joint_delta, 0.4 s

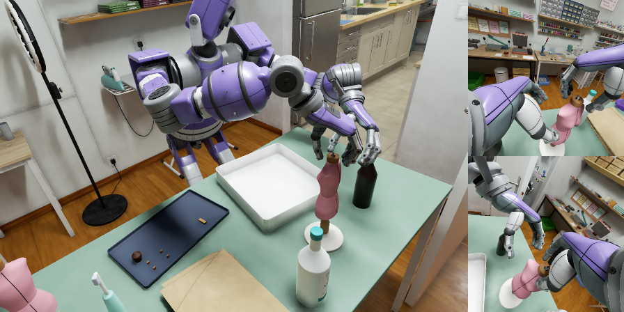R joints 122 16 -73 65 83 -69 2, 651 22 279, -1 1 -100, 69 72 1, 40, tips 15 20 124, 21 74 126, 4 74 125, -12 75 122. L joints 88 38 -41 98 57 -65 67, 639 90 249, 11 -67 -73, -99 -17 1, 68, tips 15 -5 124, 21 -88 126, 4 -88 125, -13 -89 122. Torso joints 373. Base. Camera 1019 -438 661, -73 40 -55, 53 84 -9

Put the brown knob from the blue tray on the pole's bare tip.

R509498505495504490498501t500500500i500500500m500501500r500501500 L500500500500500500500501t500501500i500500500m500500500r500500500 B500500500
